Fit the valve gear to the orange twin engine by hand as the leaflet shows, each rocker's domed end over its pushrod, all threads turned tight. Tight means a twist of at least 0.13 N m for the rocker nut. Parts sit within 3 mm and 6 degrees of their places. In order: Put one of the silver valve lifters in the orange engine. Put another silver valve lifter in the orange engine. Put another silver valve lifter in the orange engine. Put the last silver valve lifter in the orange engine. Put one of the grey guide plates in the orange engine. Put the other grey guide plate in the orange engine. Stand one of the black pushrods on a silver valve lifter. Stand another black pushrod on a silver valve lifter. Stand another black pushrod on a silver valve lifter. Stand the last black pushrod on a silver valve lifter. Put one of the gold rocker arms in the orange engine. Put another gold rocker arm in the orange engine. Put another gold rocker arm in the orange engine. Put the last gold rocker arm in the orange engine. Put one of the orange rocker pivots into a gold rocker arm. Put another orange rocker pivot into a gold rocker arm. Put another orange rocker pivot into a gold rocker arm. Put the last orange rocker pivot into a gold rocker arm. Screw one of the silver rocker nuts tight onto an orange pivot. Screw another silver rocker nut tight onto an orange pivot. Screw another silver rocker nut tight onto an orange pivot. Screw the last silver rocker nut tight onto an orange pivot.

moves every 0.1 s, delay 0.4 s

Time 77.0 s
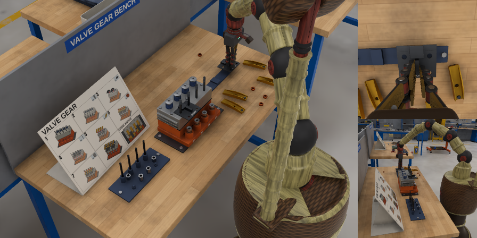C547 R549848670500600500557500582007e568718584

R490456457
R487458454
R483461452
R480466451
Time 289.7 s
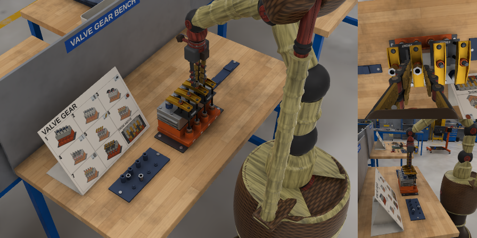C547 R508806591500600500438500421024e564678524

R501498500500437500500
R501498499500437500500
R501498500500437500500
R502499499501437499500
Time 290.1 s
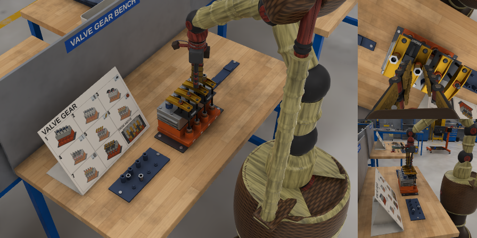C547 R508806591500600500499500400024e564679524

R502499500501437499500
R501499499500437500500
R501498500500437500500
R501498500500437499500
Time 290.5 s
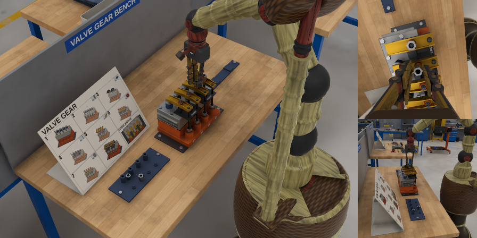C547 R508806591500600499569500427024e564679524

R501498500500437499500
R501499499500437500500
R501499499500437500500
R502499499500437500500
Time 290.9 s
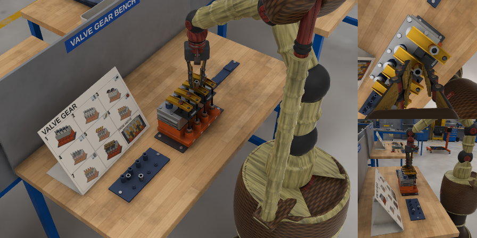C547 R508806591500600500600500506024e564679524

R501498500501437500500
R501499500501437500500
R501498500501437499500
R501498499500437499500
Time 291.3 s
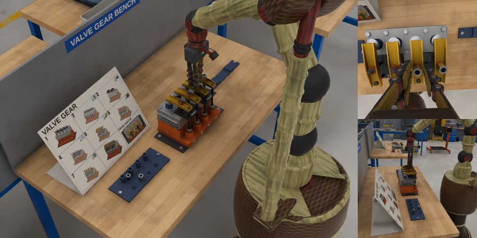C547 R508806591500600500550500586024e564679524

R501498500500437499500
R501499500500437500500
R501499500500438500500
R502499499500453500500
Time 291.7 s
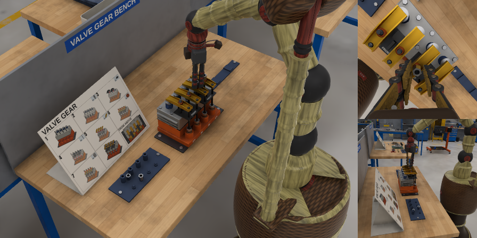C547 R508806591500600501466500594024e564678523

R502498499500476500500
R501498499500493500500
hold
hold
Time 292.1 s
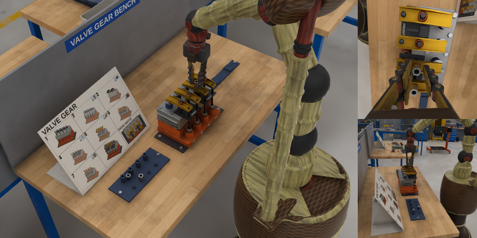C547 R508806591500600500410500544024e564678524

R501499500500500500484
hold
hold
hold
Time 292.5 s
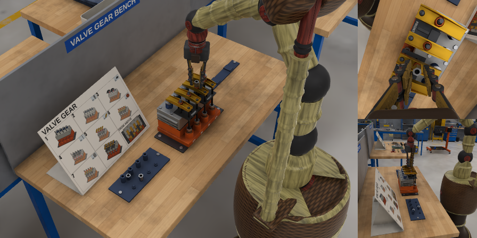C547 R508806591500600500401500514024e564678523

hold
hold
hold
hold
R501498500501506501500
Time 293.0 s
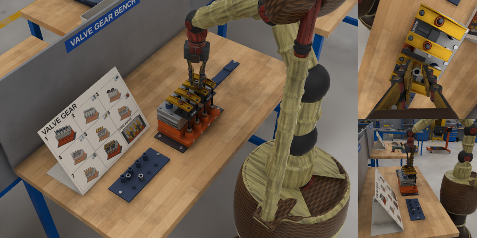C547 R508806591500600500401500513017e564679524

R501498500500527501500
R501498500500549501500
R500498500500560501500
R500498500500562501500
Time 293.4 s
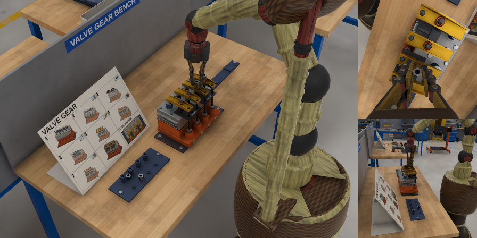C547 R508806591500600500401500514016e564679524

R500498500500563501500
R500498500500563501500
R500498500500563501500
R500498500500563501500
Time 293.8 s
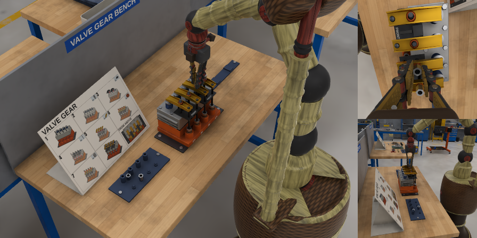C547 R509806591500600500423500563016e564679523

R500498500501563501500
R500498500501563501500
R500498500501563501500
R501498500500563501500
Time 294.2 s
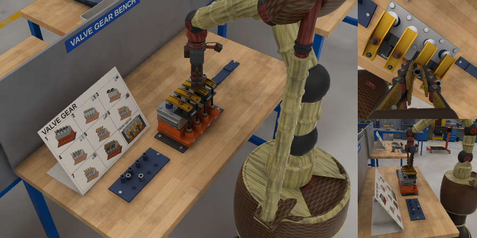C547 R509806591501600500510500600016e564679524

R501498500500563501500
R501498500501563501500
R501498500501563501500
R501498500501563501500
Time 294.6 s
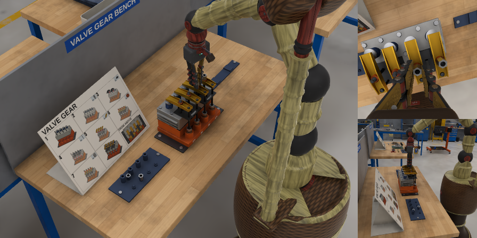C547 R508807591501600500576499565016e564679524

R501498500500563501500
R501498500500563501500
R501498500500563501500
R501498500500563501500
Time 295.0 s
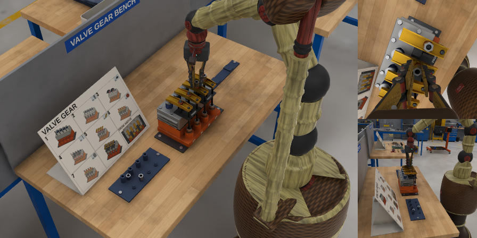C547 R508807591501600499596499473016e564679524

R501498500500563501500
R501498500500563501500
R501498500500563501500
R501498500500557500500
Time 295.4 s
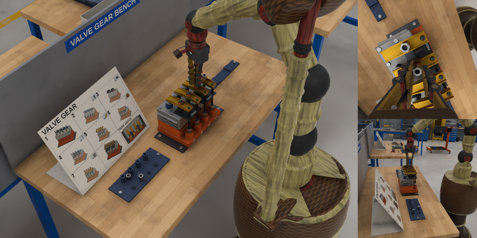C547 R508807591500600499551499414016e564679524

R501498500500536500500
hold
hold
R501498500501500500500
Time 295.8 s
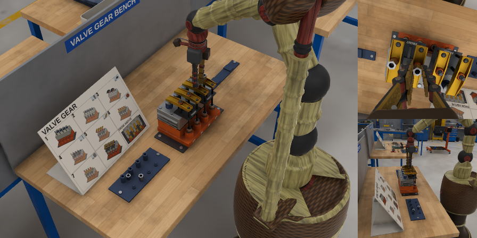C547 R508807591500600499467499406016e564679524

hold
R501498500500500500510
R501498500500500500508
hold
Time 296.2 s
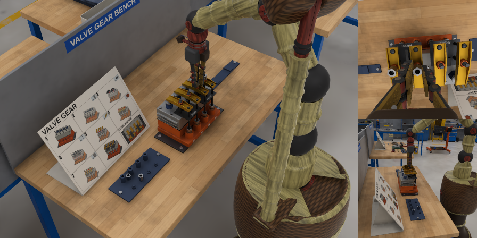C547 R508807591500600500439500421016e564679524

hold
hold
hold
R501499499500495500500
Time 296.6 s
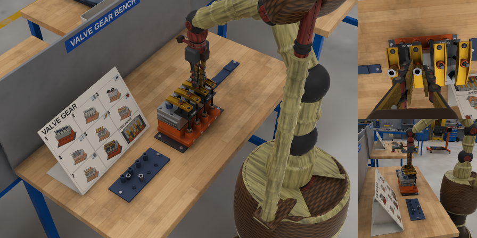C547 R508807591500600500439500421016e564679524

R501499499500474500500
R501499499500452500500
R502498499500439500500
R502498500500437500500
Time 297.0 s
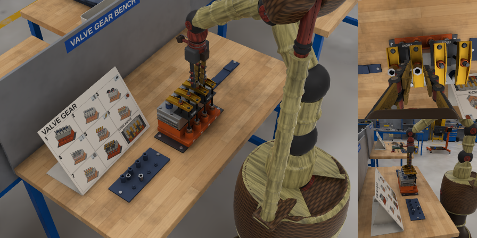C547 R508807591500600500439500421026e564679524

R502498500500437500500
R501499500500437500500
R501499499500437500500
R501499499501437500500
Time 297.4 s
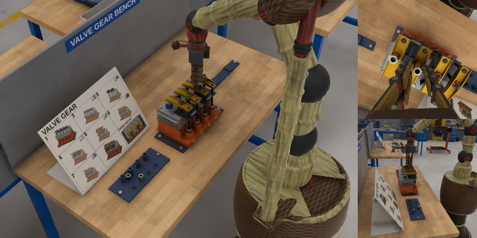C547 R508807591500600500500500400024e564679524

R501498500501437500500
R501498500500437499500
R501498500500437499500
R501499500500437500500
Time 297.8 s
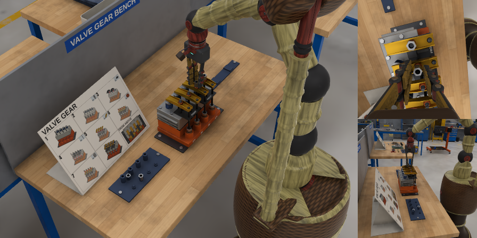C547 R508807591500600499577500436024e564679524

R501499499500437500500
R502499499500437500500
R502499499501437500500
R501498500501437500500
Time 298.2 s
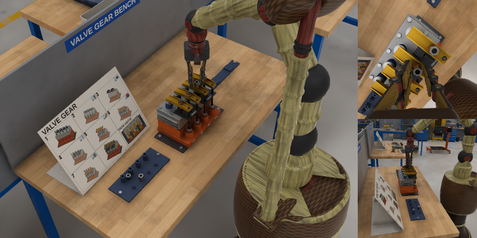C547 R508807591501600500598500518024e564679524

R501498500501437499500
R501498500500437499500
R501499500500437499500
R501498500500438500500
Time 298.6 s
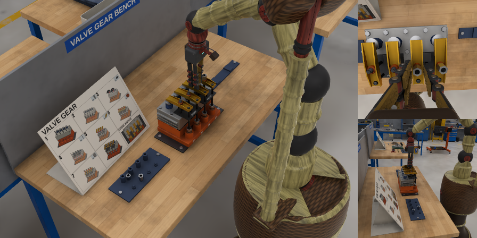C547 R509807591500600500550500587024e564679524

R501498500500438500500
R501498499500437500500
R501499499501437500500
R501499499501442500500
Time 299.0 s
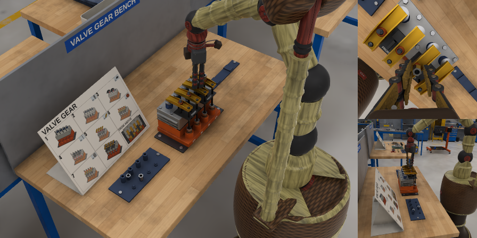C547 R508807591501600500465500594024e564679524

R502499500500464500500
R501498500500485500500
hold
hold
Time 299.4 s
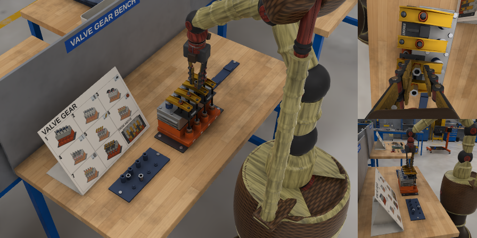C547 R508807591500600500406500535024e564678523

R501499499500501500500
hold
R501499500500500500485
hold
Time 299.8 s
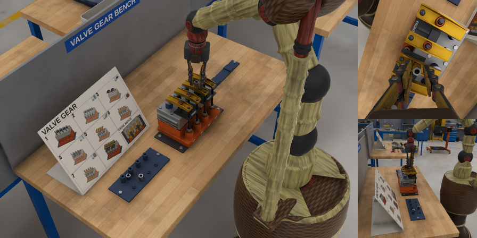C547 R508807591500600500401500513024e564678523

hold
hold
hold
hold
hold
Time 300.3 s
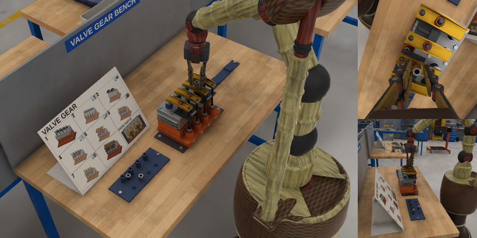C547 R508807591500600500401500513024e564679523

hold
R501498500500506500500
R501498500500527500500
R501498500500549501500
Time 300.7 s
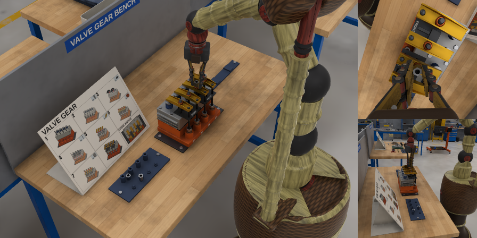C547 R509807591500600500401500513017e564679524

R501498500500560501500
R500498500500563501500
R500498500500563501500
R500498500500563501500
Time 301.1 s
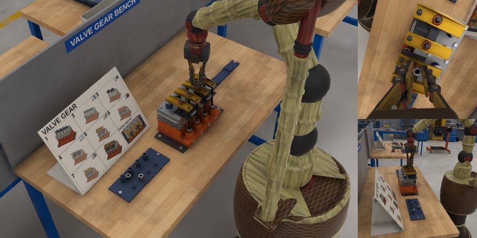C547 R509807591500600500404500526016e564679524

R500498500500563501500
R500498500500563501500
R500498500500563501500
R500498500500563501500
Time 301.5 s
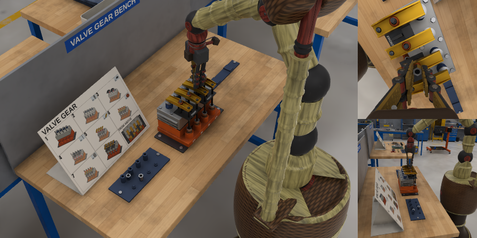C547 R509807591501600500456500590016e564679524

R500498500501563501500
R500498501501563501500
R501498501501563501500
R501498501501563501500
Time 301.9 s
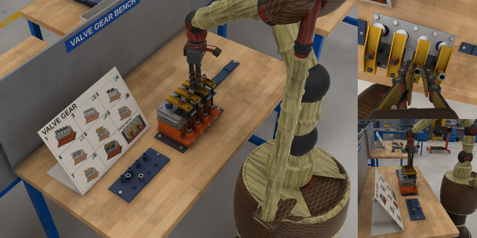C547 R509807591501600500531500595016e564679524

R501498501501563501500
R501498501501563501500
R501498501501563501500
R501498501501563501500
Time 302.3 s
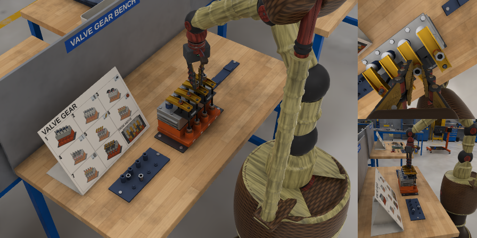C547 R508807591501600499596499527016e564679524

R501498501501563501500
R501498501501563501500
R501498500501563501500
R502498500501563501500
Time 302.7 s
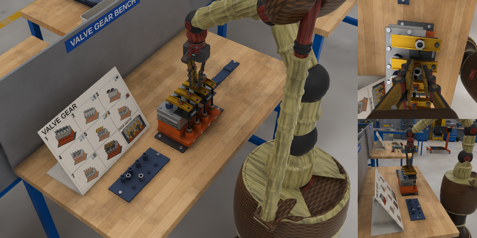C547 R508807591501600499583499444016e564679524

R502498500501563501500
R502498500500558501500
R501498500500537501500
R501498500500515500500
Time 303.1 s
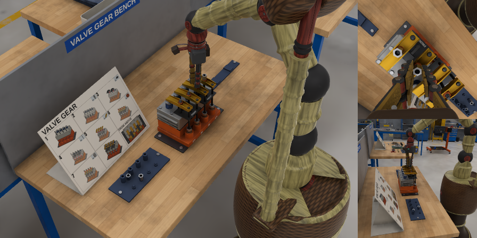C547 R508807591500600499510499401016e564679524

hold
hold
R501498500500500500510
R501498500500500500508
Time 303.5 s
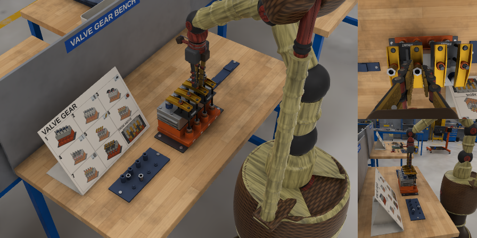C547 R508807591500600500440500420016e564679524

hold
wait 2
R502499499
hold
R502499499500485500500
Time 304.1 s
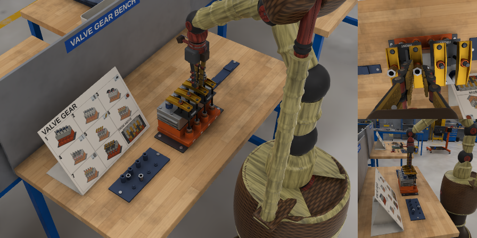C547 R508807591500600500438500421017e564679524

R501498499500461500500
R501498500500443500500
R501498500500438500500
R501499500500437500500
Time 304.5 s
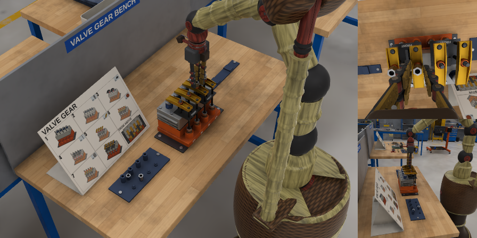C547 R508807591500600500438500421024e564679524

R501499499501437500500
R501499499501437500500
R502498499500437500500
R502498500500437499500
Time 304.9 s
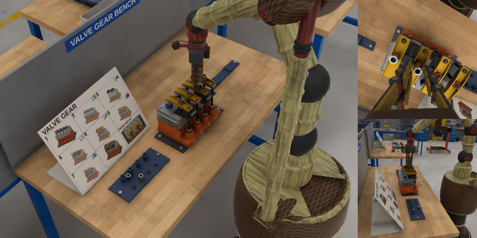C547 R508807591500600499500499400024e564679524

R501499500500438499500
R501499500500438500500
R501498500500437500500
R502498500500437500500
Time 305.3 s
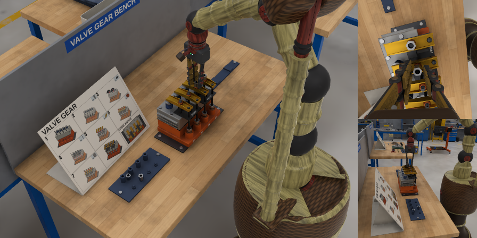C547 R508807591500600500576500436024e564679524

R501499499501437499500
R501499499501437500500
R501498499500437500500
R501498500500437499500
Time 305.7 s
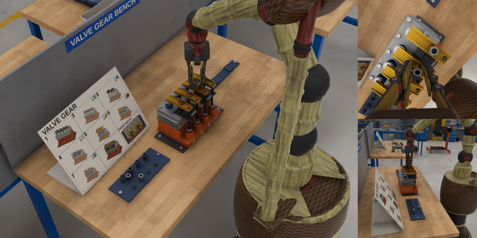C547 R508807591500600499599500517024e564679524

R501499500500437499500
R501499500500437500500
R502498500500437500500
R502498500501437500500
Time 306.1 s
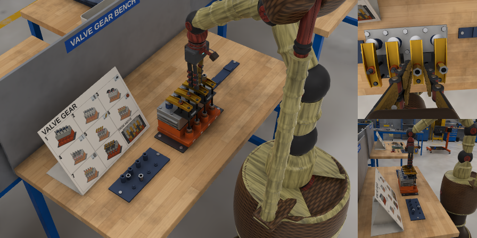C547 R508807591500600500560500580024e564679524

R501499499501438500500
R501499499500438500500
R501498500500437499500
R501498500500452500500
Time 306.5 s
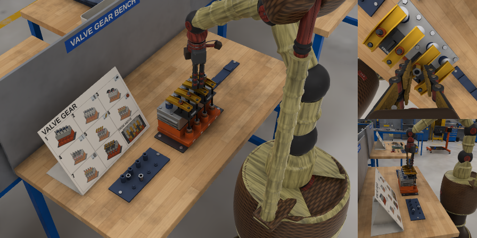C547 R508807591500600500477500597024e564679524

R501498500500476500500
hold
hold
R501499499
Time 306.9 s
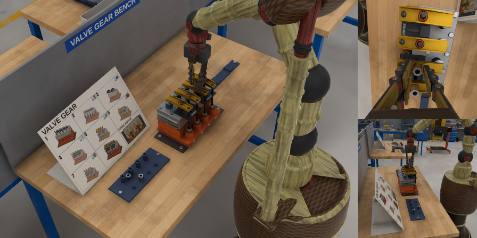C547 R509807591500600500411500545024e564679524

hold
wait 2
R501499499
hold
hold
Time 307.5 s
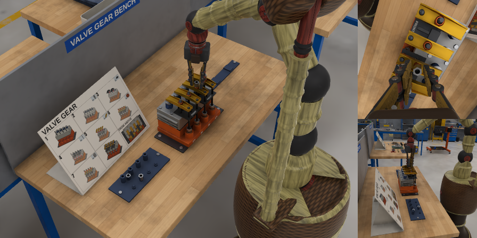C547 R509807591500600500401500515024e564679524

hold
R501498499500499500484
hold
hold
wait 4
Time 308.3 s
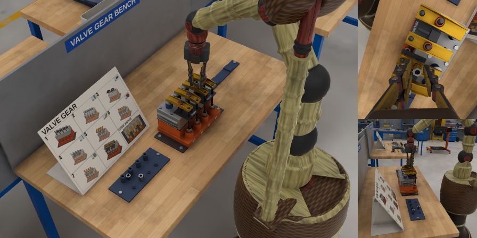C547 R508807591500600500401500514024e564679523

hold
R501499500500506500500
R501499500500527501500
R501499500500548501500
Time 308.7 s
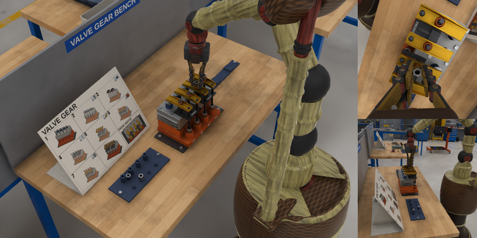C547 R508807591500600500401500514016e564679523

R501499500500560501500
R502499500500563501500
R502499500500563501500
R502499500500563501500
